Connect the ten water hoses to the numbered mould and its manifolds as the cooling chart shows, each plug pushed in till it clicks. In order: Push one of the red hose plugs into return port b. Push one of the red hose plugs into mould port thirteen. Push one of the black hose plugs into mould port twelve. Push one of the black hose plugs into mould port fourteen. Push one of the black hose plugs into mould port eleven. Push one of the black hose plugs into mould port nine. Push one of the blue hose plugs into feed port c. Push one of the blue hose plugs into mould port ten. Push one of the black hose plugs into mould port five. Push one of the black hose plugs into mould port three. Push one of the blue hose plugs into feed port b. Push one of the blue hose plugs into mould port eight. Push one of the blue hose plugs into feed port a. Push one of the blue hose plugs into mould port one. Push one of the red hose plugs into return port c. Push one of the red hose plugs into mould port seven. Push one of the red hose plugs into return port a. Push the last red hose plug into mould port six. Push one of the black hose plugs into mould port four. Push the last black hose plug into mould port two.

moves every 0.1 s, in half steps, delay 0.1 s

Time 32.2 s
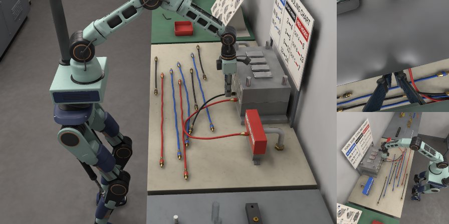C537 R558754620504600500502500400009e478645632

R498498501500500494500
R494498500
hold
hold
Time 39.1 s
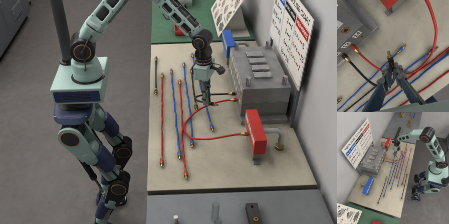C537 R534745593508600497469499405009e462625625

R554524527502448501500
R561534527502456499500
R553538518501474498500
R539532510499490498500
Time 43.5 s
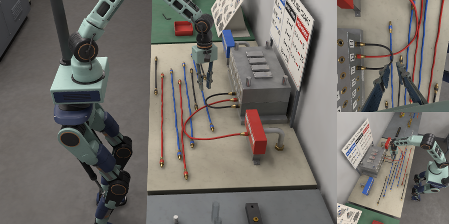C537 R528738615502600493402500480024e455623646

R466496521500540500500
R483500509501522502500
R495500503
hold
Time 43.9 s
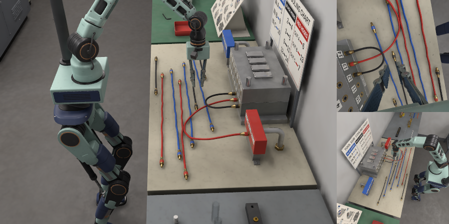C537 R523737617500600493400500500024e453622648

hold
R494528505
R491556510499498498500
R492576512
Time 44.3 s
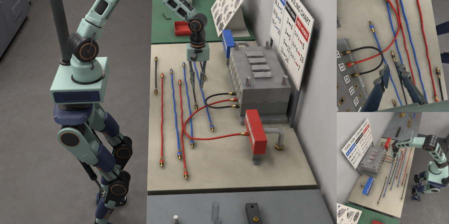C537 R522743618500600493400500499024e454624649

R493580508500498500500e533532514
R496578505
R497570503
R500552500
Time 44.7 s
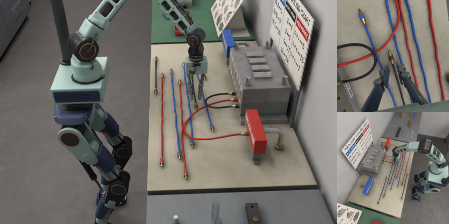C537 R521759620500600493400499498024e460630652

R500534500
R500516500
hold
R500500500
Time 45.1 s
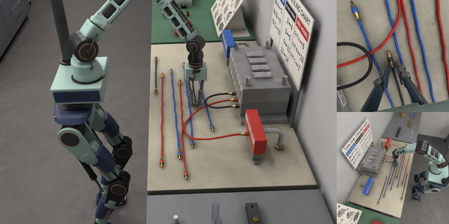C537 R521765620500600493400500498024e464634651

hold
R500500500500500500476
hold
hold
hold
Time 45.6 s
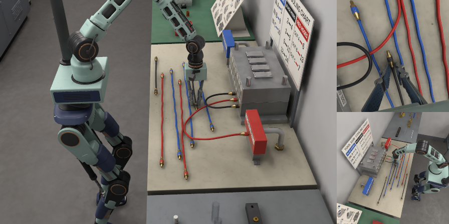C537 R521765620500600493400500498013e464634651

hold
hold
R500496500
R500472500501494498500
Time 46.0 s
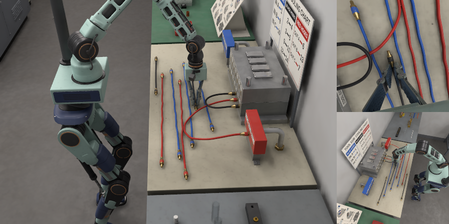C537 R521765620500600493400500498009e464634651

R502444501501488498500
R506426506500476500500
R514426510499460502500
R521448513499450502500
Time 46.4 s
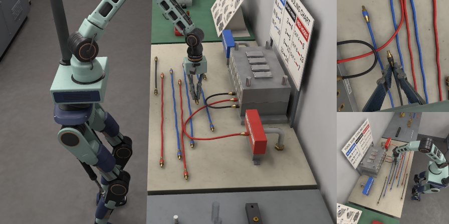C537 R522755621502600493401501488009e459627650

R526474516499444502500
R530492520499442502500
R529496521500442500500
R528498519500444500500
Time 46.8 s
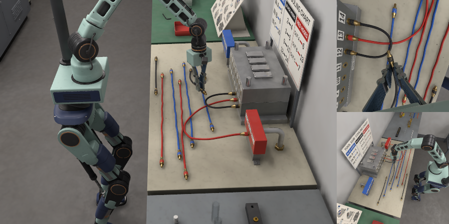C537 R527747624504600494414500449009e457624646

R528498519500444500500
R528498519500444500500
R530498520501442498500
R530498520500442500500
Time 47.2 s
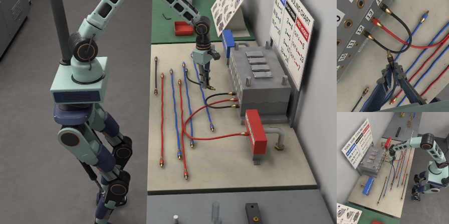C537 R534746629506600497449500414009e459625642

R531500520500444500500
R540512521500446500500
R547524517500452500500e537534495
R546532514500466500500
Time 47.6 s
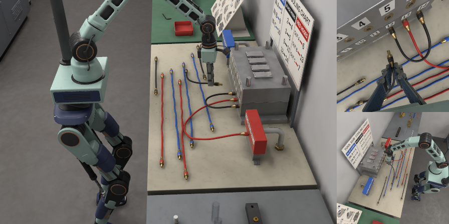C537 R542748634507600499489500401009e466630639

R537532509501482498500
R520518504501492498500
hold
hold
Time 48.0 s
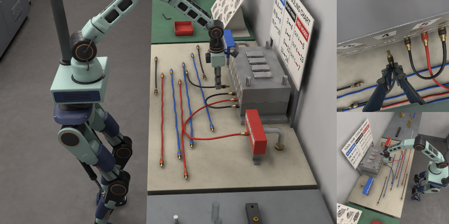C537 R549753636507600501501501400009e470635639

hold
hold
R500500500
R506500495
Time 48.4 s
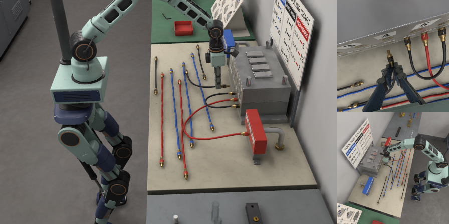C537 R548753635507600501501501400009e470635639

R515502486498500499500
R520502481
R519502487
R516500495501500498500
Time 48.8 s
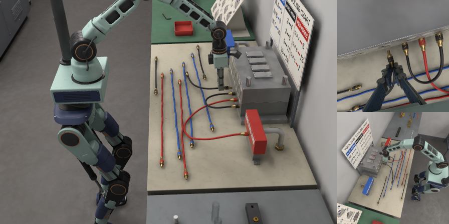C537 R552754633507600500501500400009e472637638

R517500499
R519500500
R521498500
R525496499499500498500
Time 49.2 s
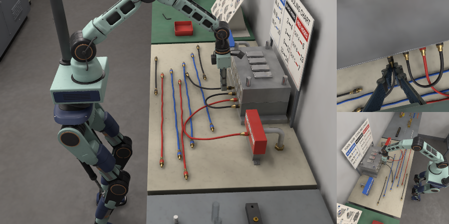C537 R555754633507600500501500400009e474639638

R527496500499500496500
R534496500
R540494500500500492500
R538494499
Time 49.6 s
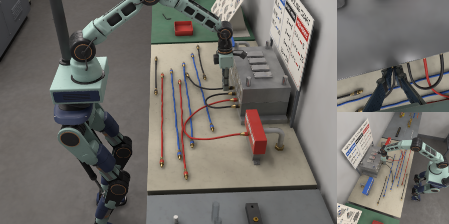C537 R558754633506600500501500400010e476643637

hold
R521496500
R502498501499500491500
R494498500499500496500
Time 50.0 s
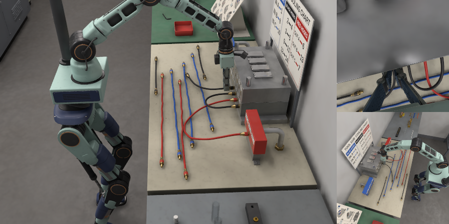C537 R558754633508600500501500400010e475641637

R494498500
hold
hold
R498498499500500500514
R500498500
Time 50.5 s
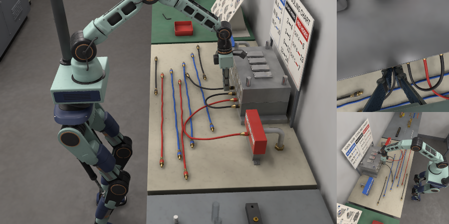C537 R558754633508600500501500400009e475641637

R502498501
R499492502500498500500
R494466506500484500500
R487440515499466502500
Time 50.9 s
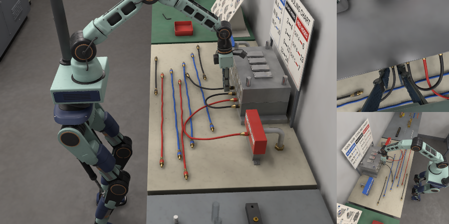C537 R557752633508600500503500400024e473639637

R471446533499450502500
R455466551499440504500
R446482561499434504500
R443490564499434504500
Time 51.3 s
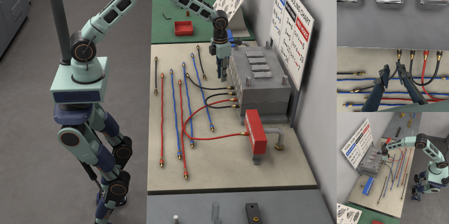C537 R551742639507600502536499407024e468632636

R443492564498434506500
R443492564498432506500
R443494562497434503500
R441494563497434503500
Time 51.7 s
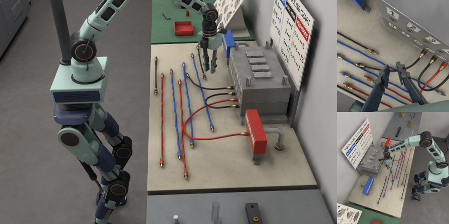C537 R536740655503600504582500442024e460624637

R443494564497434503500
R443494564497432503500
R443492564498434501500
R446492561498438501500
